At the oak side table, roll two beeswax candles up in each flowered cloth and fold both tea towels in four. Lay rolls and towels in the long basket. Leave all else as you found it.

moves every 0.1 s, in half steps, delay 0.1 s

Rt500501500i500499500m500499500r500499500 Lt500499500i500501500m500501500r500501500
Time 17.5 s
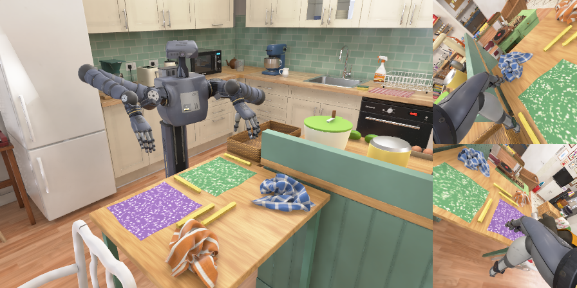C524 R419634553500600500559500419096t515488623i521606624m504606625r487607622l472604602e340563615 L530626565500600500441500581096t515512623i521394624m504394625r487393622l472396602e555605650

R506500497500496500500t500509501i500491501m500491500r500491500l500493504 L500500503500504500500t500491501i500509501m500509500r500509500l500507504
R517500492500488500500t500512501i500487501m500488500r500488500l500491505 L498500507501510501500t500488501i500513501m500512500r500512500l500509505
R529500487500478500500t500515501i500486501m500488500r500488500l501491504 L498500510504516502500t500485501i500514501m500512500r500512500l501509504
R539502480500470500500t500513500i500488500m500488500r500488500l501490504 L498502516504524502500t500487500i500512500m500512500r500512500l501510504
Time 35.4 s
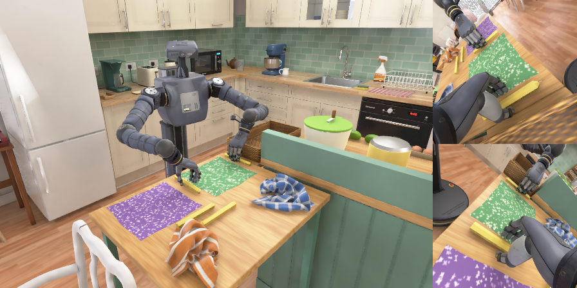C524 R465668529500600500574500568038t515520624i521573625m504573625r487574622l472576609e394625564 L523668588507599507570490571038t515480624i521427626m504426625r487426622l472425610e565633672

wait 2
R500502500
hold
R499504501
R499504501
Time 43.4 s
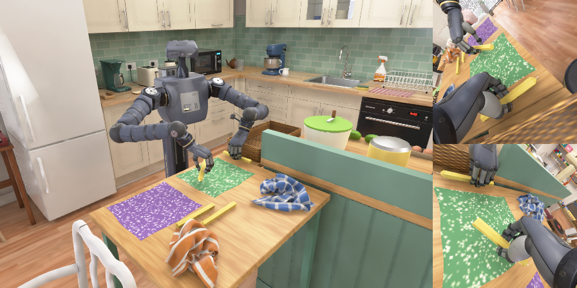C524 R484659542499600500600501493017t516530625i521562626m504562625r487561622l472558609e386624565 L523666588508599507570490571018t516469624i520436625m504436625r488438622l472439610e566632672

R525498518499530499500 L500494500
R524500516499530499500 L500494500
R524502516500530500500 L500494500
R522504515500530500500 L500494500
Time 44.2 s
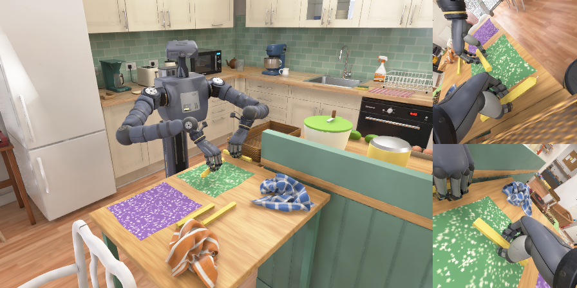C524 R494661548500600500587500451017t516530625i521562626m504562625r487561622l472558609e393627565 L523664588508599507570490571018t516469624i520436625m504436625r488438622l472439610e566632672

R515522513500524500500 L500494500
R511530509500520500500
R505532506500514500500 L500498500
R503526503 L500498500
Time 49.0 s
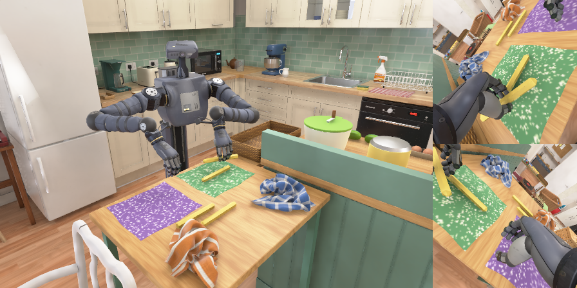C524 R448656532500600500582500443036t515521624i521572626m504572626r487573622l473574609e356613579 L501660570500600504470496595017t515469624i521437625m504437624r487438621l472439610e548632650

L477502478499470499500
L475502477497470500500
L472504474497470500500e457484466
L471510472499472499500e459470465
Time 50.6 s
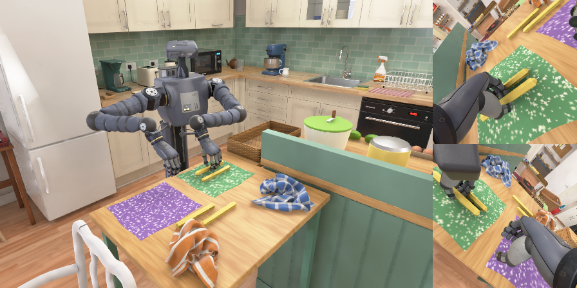C524 R448656532500600500582500443036t515521624i521572626m504572626r487573622l473574609e356613579 L489667558500600500433500574017t515469624i521437625m503437624r487438622l472439610e528624635

L497514500e501492499
L497514500e501492499
hold
hold
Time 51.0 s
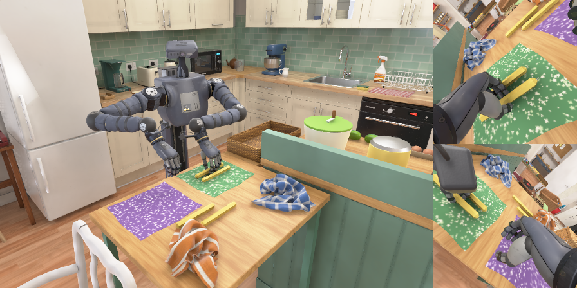C524 R448656532500600501582500443036t515521624i521572626m504572626r487573622l473574609e356613579 L489669558500600500433500574017t515469624i521437625m503437624r487437622l472439610e529623635

hold
Lt500492498i500504499m500502499r500501500
Lt499500500i500501500m500501500r500501500
Lt500501500i500498500m500499500r500498500l500498500
Lt500502500i500497500m500497500r500497500l500497500
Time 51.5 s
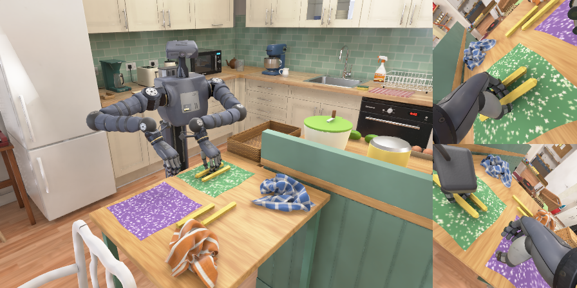C524 R448656532500600500582500443036t515521624i521572626m504572626r487573622l473574609e356613579 L489669558500600500433500574020t515471625i521436625m503437624r487437622l472438610e529623635

Lt500503500i500496500m500495500r500495500l500495500
Li500497500
hold
hold
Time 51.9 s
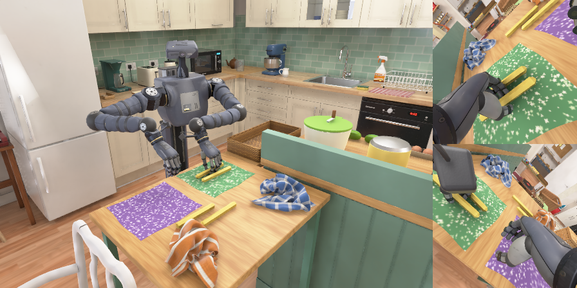C524 R448656532500600501582500443036t515521624i521572626m504572626r487573622l473574609e356613579 L489670558500600500433500574027t515473625i521432625m503432624r487433622l472434610e529623635

hold
hold
hold
L499500501493500496500
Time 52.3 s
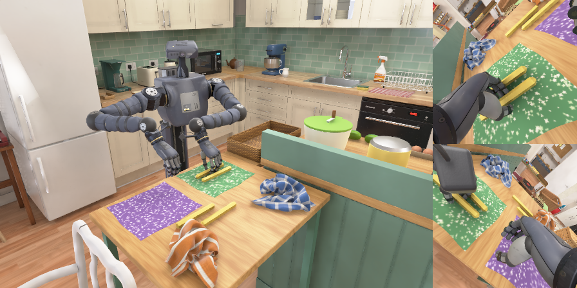C524 R448656532500600500582500443036t515521624i521572626m504572626r487573622l473574609e356613579 L489670558500600500433500574027t515474625i521432625m503432624r487432622l472433610e529623635

L497498503489500491500
L497496506485500487500t500502500i500501500r500498500l500498500
L497496506479500481500m500501500l500495500
L496496504479500478500i500500501m500500501
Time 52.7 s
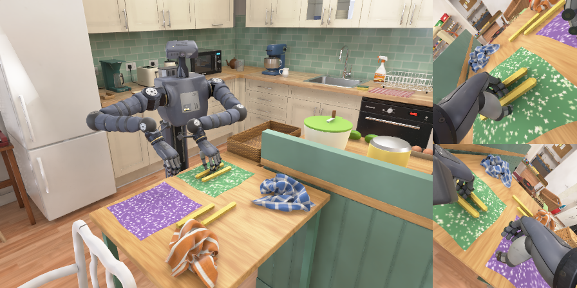C524 R448656532500600501582500443036t515521624i521572626m504572626r487573622l473574609e356613579 L489669559510599488433516573028t515475625i521432625m503432624r487431622l472431610e529624635

L496496504479500478500
L496496504478500480500i500499500
L496498504478500480500m501500500e489524502
L496498504478500480500e486536505
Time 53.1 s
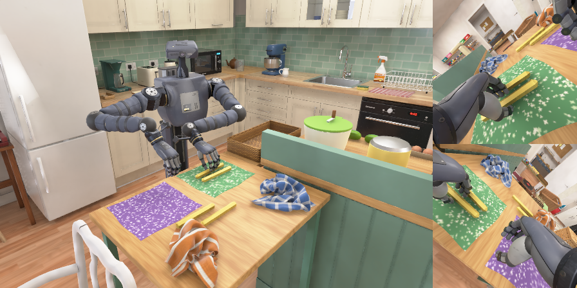C524 R448656532500600501582500443036t515521624i521572626m504572626r487573622l473574609e356613579 L488668559523594474437535569029t514475625i521432626m503432625r487430622l472429610e528624635

L496498504479500481500e489530505
L499498501482500484500e490524504
L503500500488500487500
L507502496493500493500e496516504
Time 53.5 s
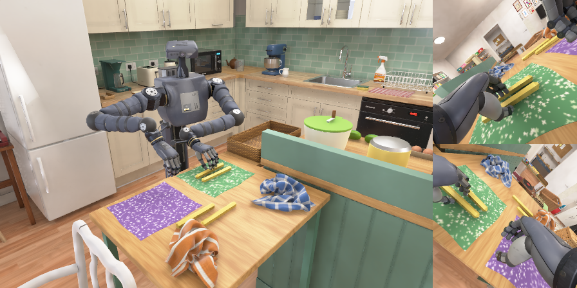C524 R448656532500600501582500443036t515521624i521572626m504572626r487573622l473574609e356613579 L488667559536584460444554562029t514476625i521431625m504432625r487430622l472429610e525631636

L509500492e498518507
L512500492499498499500e500514506
L512500492e500512506
L510500490e501512507
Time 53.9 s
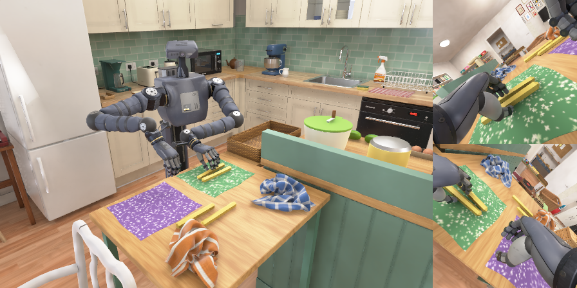C524 R448656532500600501582500443036t515521624i521572626m504572626r487573622l473574609e356613579 L490667557538583459444556561029t515476625i521431625m504432625r487430622l472429610e525634638

L509500492e501512507
L506500495e500514506
L504500496e500512506
Le501508504
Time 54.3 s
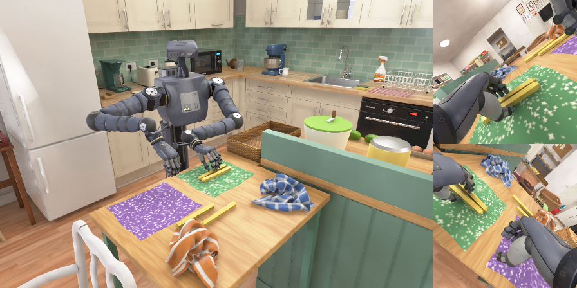C524 R448656532500600501582500443036t515521624i521572626m504572626r487573622l473574609e356613579 L492667555538583459444556561029t514476625i521431625m504432625r487430622l472429610e525636639

hold
hold
hold
R504500507t500497500i500503500m500503500r500503500l500503500 L497492506503502503500t500506500i500493500m500493500r500494500l500494500
R511502514 L495484513505502506500
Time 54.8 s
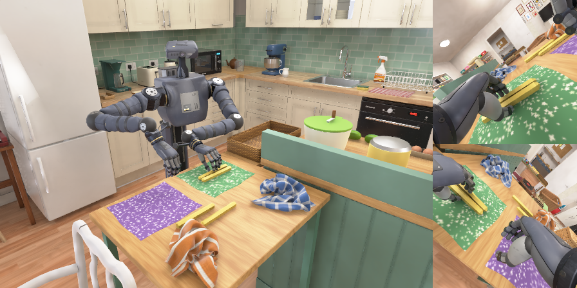C524 R448656532500600500582500443036t515521624i521572626m504572626r487573622l473575609e356613579 L492667555538583459444556561030t514476625i521431625m504431625r487430622l472428610e525637639

R518504522500498500500m500503500l500503500 L495480521511504509500i500495500
R520506527501498499500 L498480530517506515500
R522508529501498499500 L500484535516506517500
R523508528501498499500 L506490538515506516500e536486512
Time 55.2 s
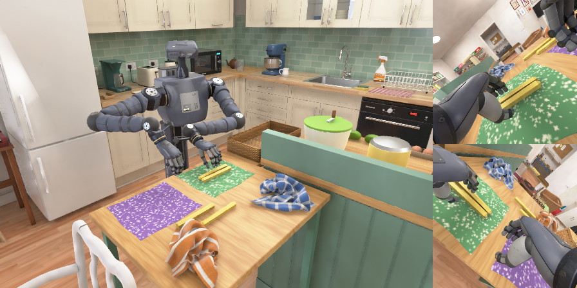C524 R452657537500600501583500444042t515518624i521575626m504575626r487576622l473578609e357614578 L491664560530588465442547567042t514481625i521425625m504425625r487424622l472423610e528637640

R523510528500498497500 L510494540517506515500e541476511
R522510529500498497500 L512494539517506515500e539484515
R520510527501498499500 L513494537517508515500
R522510526503498497500 L514494539514508515500
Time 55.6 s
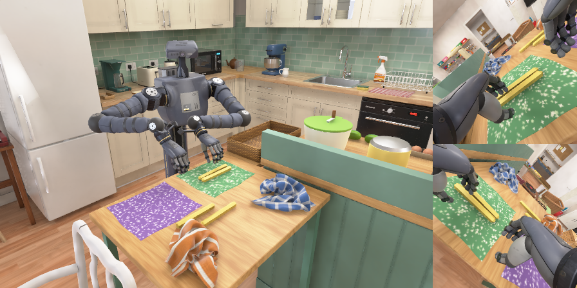C524 R458659544502600501584499445042t515518624i521575626m504576626r487576622l473578609e359616577 L492662570516596476441529575042t514482625i521425625m504425625r487424622l472423610e539634644

R522510526502498496500 L514498539515506516500
R522512526 L513502537517506515500
R519518523500500497500 L509508536517508515500
R516522520 L508518531517506515500
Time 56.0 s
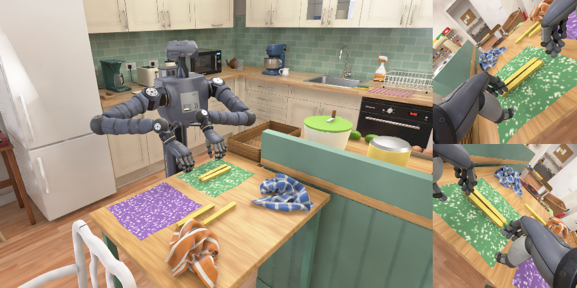C524 R462662548504600502584498446042t515518624i521575626m504576626r487576622l473578609e360618576 L495662577506599486443515581042t514482625i521425625m504425625r487424622l472423610e544635649

R512524513 L506526521511504512500
R507526507501500499500 L504528513505502506500
R503524503 L500524506503502503500
R500516500 L499518501
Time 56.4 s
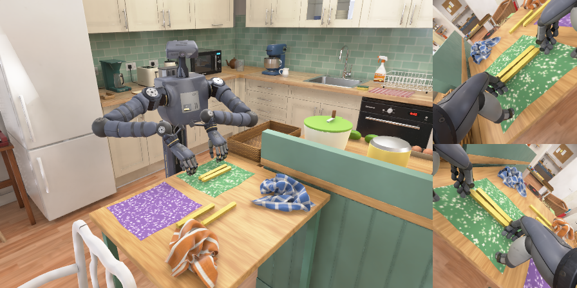C524 R465668552505600503584497446042t515518624i521575626m504576626r487576622l473578609e362621576 L496667583497600494445503584042t514482625i521425625m504425625r487424622l472423610e547640654

R500508500 L500510500
hold
hold
hold
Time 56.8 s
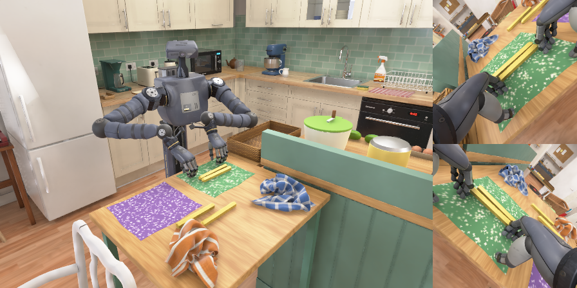C524 R465669552505600503584497446042t515518624i521575626m504576626r487576622l473578609e362621576 L496669583497600495445503584042t514482625i521425625m504425625r487424622l472423610e547640654

R499500501 L500500500
R499502501 L500502500
R500504500 L500504500
hold
hold
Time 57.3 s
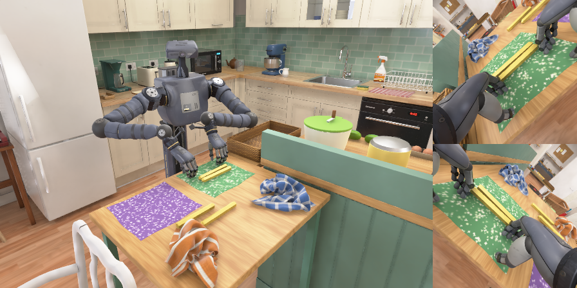C524 R465670552505600503584497446042t515518624i521575626m504576626r487576622l473578609e362621576 L496670583497600495445503584042t514482625i521425625m504425625r487424622l472423610e547640654

R501502501 L501504501
R501504501
R501504501 L501504501
R501504501 L501504501t501500500
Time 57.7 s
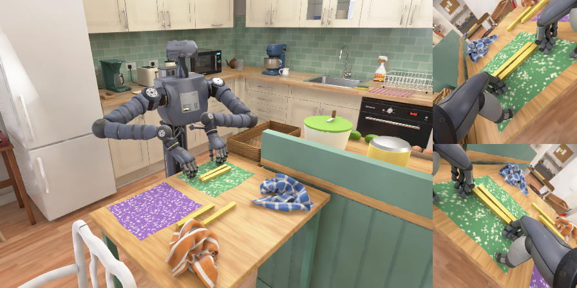C524 R465670552506600503584497446042t515518624i521575626m504576626r487576622l473578609e362622576 L496670583497600494446503584042t514481625i521425625m504425625r487424622l472423610e547641654

hold
hold
L501506501
Lt501501500
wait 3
R503506500t500499501
R503506500500500503500 L501508501501498501500t502501500
hold
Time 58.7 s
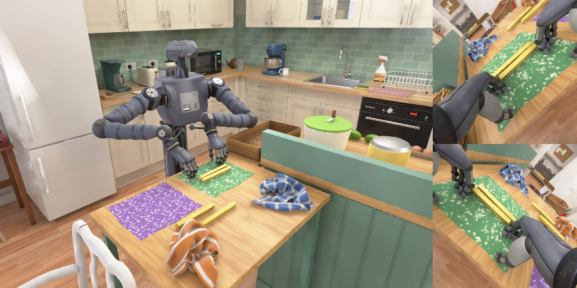C524 R465670552505600503584498446042t515518625i521575626m504576626r487576622l473578609e363622575 L496670583497600495445503584042t515482624i521425625m504425625r487424622l472423610e547641654

R501508501501500501500 L501510501504500502500
Rt500499500
R503508500501500501500
Lt500501500
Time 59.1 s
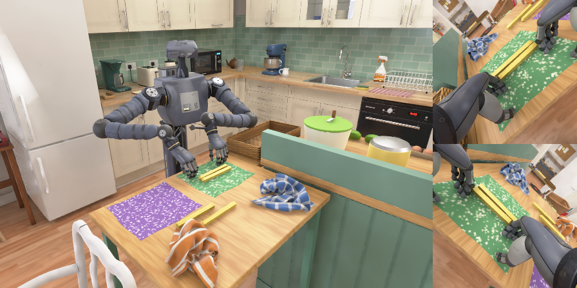C524 R465670552504600504584499446042t514519625i521575626m504575625r487576622l473578609e363622575 L496670583496600496445501583042t516481624i521425625m504425625r487424622l472423610e547641654

Lt499501500
Rt501499500 Lm499500500
Rt502499500
R501508499t501505500i500494500m500495500r500494500l500494500 Lt499496500i500505500m500505500r500506500l500503500
R503508497 L500510497
R503510497i500494500m500495500r500494500l500495500 L502510496i500505500m500505500r500506500l500503500
R504510496t501505500i500493500m500495500r500494500l500495500 L502510496t499496500i500505500m500505500r500506500l501504500
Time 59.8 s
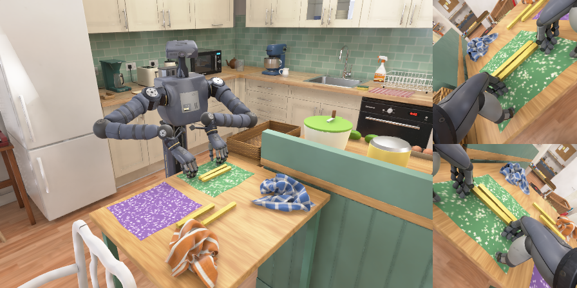C524 R465670552504600504584499446035t514521625i521570626m504572625r487570622l472573609e364622575 L496670583496600496445501583036t516480624i521429625m504429625r487430622l472425610e547641654

R504510496t500505500i500493500m500495500r500494500l500495500 L502510496i500505500m500505500r500506500
R504510496t500506500i500493500m500495500r500494500l500495500 L503512494t500496500i500505500m500505500r500506500l500504499
R504510496t500506500i500493500m500495500r500494500l500495500 L504510496t500496500i500505500m500505500r500506500l500505499
R503510494t500507500i500493500m500495500r500494500l500495500 L504510496t501495500i500505500m500505500r500506500l500505500
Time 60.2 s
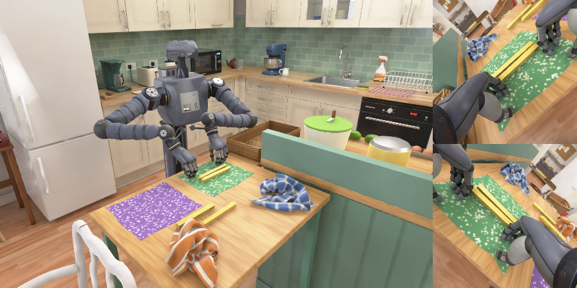C524 R466670551504600504584499446025t515524625i521562626m504566626r487563622l472567609e364623575 L496670582496600496445501584029t514478624i521435625m504434625r487437622l473430609e547641654

R503510494t500507500i500493500m500494500r500494500l500495500 L506510495t500495500i500505500m500505500r500506500l500505500
R503510494t500507499i500493499m500494499r500494500l500495500 Lt500495500i500506500m500505500r500506500l500505500
R504510496t500508499i500493499m500494500r500494500l500495500 L504510496t500494500i500506500m500505500r500506500l500505500
R504510496i500493499m500495500r500494499l500495500 L506508495t500494500i500506500m500505500r500506500l500505500
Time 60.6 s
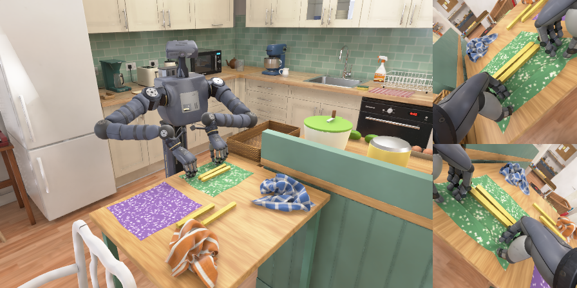C524 R467670551504600504584499446011t515530625i521553626m504559625r487556622l472560609e365623574 L497670581496600496445501584019t515475624i521442626m504439625r487444622l472437609e547640654

R504508496t500505500m500495500r500494499l500495500 L506510495t500493500i500506500m500505500r501506499l500505500
R503510494t500505500i500496499m500495500r500494500l501495500 L507510496t500493500i500506499m500505500r501506499l500505500
R503510494t500506500m500495500l501495500 L506510497t500498500i500507499m500505500l500505500
R504510496t501506500m500495500l500495500 L506510495i500507498m500505500r500502500l500505500
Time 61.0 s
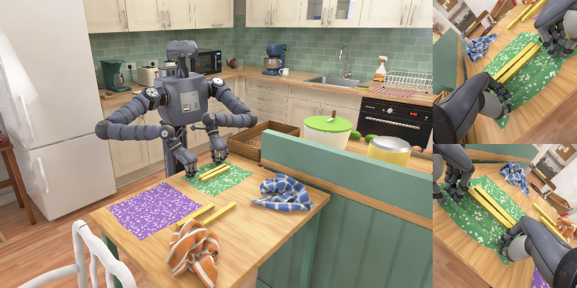C524 R468670550504600504584499446001t514535625i522549625m504553625r487548622l472554609e366623574 L497670581496600496445501584008t515469625i521448626m504446625r488452621l472443609e547640654

Rt501502500m500495500l500496500 L506508495m500505500l500505500
R502510496t501504499m500499499l500497500 Lm500505500l500505500
R500510497t502516495i499492497m500497498 Lt501491498m500501499l500504500
Rt503526490i498487494m500494496 Lt502480494i499506498m500502498
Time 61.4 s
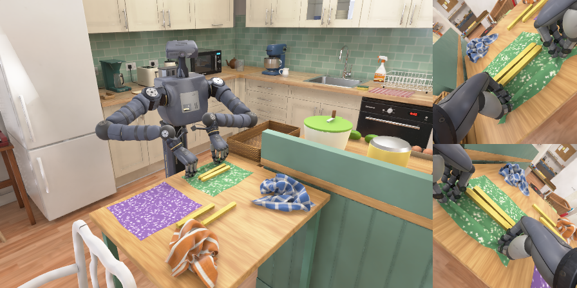C524 R468670550504600504584499446000t514535625i522548625m504551626r487547622l472549609e366624574 L498670580496600496445501584004t515471625i521453624m504451625r488453621l472449609e547640654

R499508499t504533485i497484492m501491495 Lt503471490i498511495m500505497
L501508499t503472488i498514493m501506497
Ri498483492m501491496 Lt504473488i500516492
Rt504532486 Lm501506497
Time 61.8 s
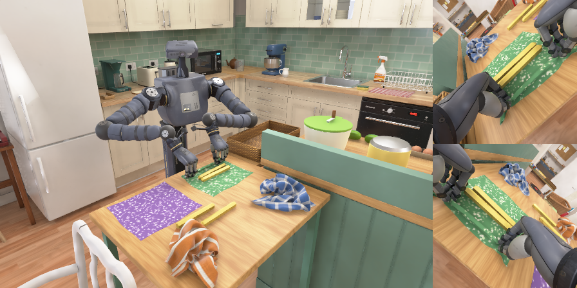C524 R468670550504600504584499446000t514536625i522549625m504551625r487547622l472549609e366624574 L498671580496600496445501584000t514464624i518450625m504452624r488453621l472451609e547640654

hold
Rm501492496
Li500517493
hold
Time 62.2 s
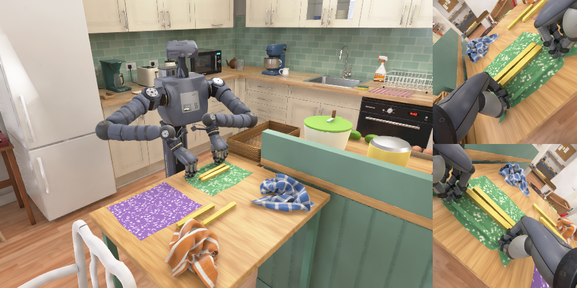C524 R468670550504600504584499446000t514540624i521549625m503551625r487547622l472549609e366624574 L498671580496600496445501584000t515463623i519450625m505452624r488453621l472451609e547640654

Lt504474489
Lt504473488
hold
R499504499 L501506499501500501500
R500500497501500501500 L501502499
R500496497 L503496500501500501500
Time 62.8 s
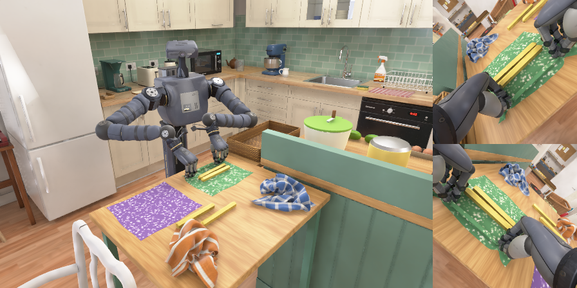C524 R468670550504600504584499446000t514540624i522549625m503551626r487547622l472549609e366624574 L498671580496600497445501584000t515463623i520451625m505452624r488453621l472451609e547640654

R502488496503500503500 L504488499503500503500
R504482496504500504500 L506482497503500506500i499517492
R507480493505500506500 L506480495504500507500m500506497
R509482492505500506500 L509480492505500506500
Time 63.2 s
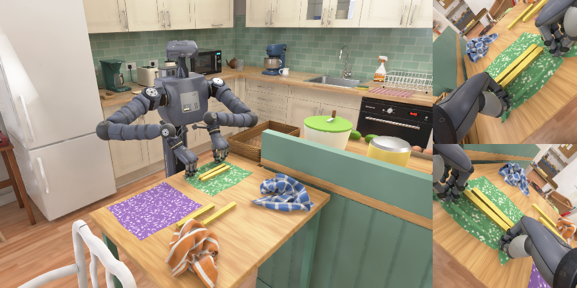C524 R469667549501600507584503446000t514542624i522549625m503550625r487547622l472549609e369623572 L499668579493600499445497584000t516463623i521451625m505452624r488453621l472451609e547639653

R510484490508500506500 L510484490507500507500t503473489m500507497
R512484489508500506500 L512486489505500509500
R514488489507500507500 L513488488505500509500
R515490486508500509500 L516490488508500509500t502474488m501508496
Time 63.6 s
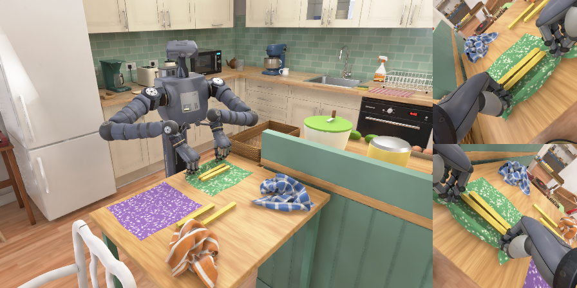C524 R470664547497599512584509446000t514542624i522549625m503551625r487547622l472549609e373623570 L500664578488599503445491583000t516461624i523450626m504453625r488453621l472451609e548637653

R515492486510500510500 L516492485508498509500t502474488
R516494485510500510500 L516494485508498509500
R516496485508502509500 L516496485508500512500
R516498485508502509500 L516498485508500512500
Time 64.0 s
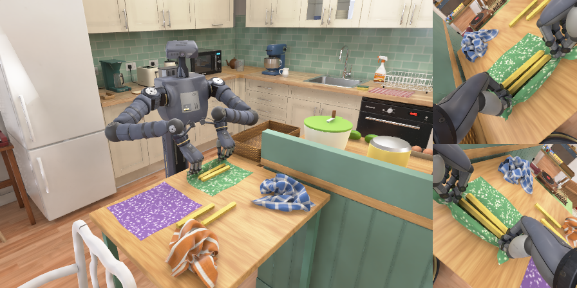C524 R474662544490597520583520447000t514542624i522549625m503551626r487547622l472549609e383623566 L504662574480597510446480582000t517461624i523449626m506452625r488453621l472451609e547635651

R516498485510500510500 L516498485510498510500
R516498485510500510500 L516498485510498510500
R517498484510502510500 L517498486508500512500
R519500485510502510500 L517500486507500510500
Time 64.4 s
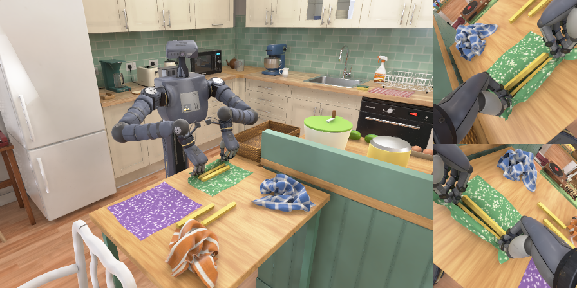C524 R477662540483595528581530449000t514542624i522549625m503551626r487547622l472549609e392623564 L507662571471594517448470580000t517461624i523449626m506452625r488453621l472451609e546634650

R517500486508502509500 L517500484508498509500
R516504485508500509500 L516502485508498509500
R515506483508500509500 L515506486508498509500
R516506485508502509500 L516506485507498510500
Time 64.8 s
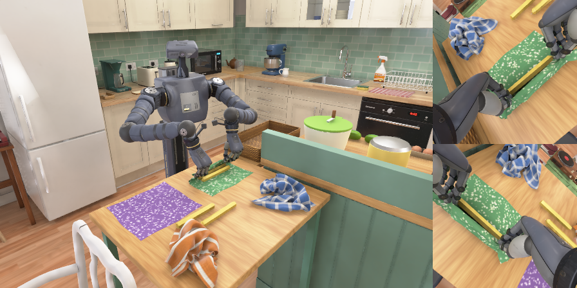C524 R481662537476591535578539451000t514542624i522549625m503551626r487547622l472549609e402622562 L511662568465591523449461577000t517461624i523449626m506452625r488453621l472451609e545632647

R515508486508502509500 L516508485507500510500
R515508486507502507500 L516510488507500507500
R513508488505502506500 L514510489507498507500
R510508490505500506500 L510508490505498506500
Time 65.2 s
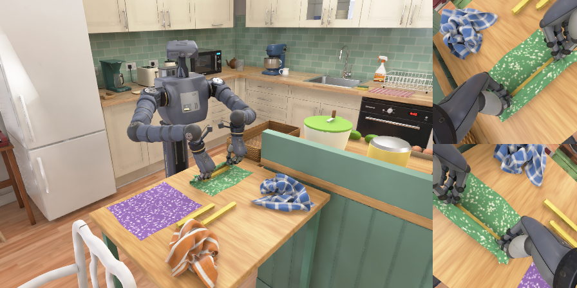C524 R483663534472587540575546452000t514542624i522549625m503551626r487547622l472549609e408621562 L514664565459587527452454574000t517461624i523449626m506452625r488453621l472451609e543631646

R509508495504500504500 L507506493504498504500
R506504497 L504504496
hold
R500500500500500500500 L500500500
